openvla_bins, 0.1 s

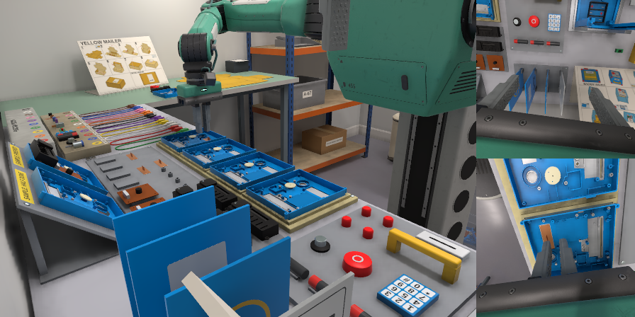R -97 -85 942, 4 93 37, -82 24 -51, 13. L 108 -83 233, 5 93 37, 47 31 -83, 110. Camera 307, -5 -93 -37

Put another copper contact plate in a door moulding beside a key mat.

111 130 121 128 129 128 30 128 128 128 128 128 128 255
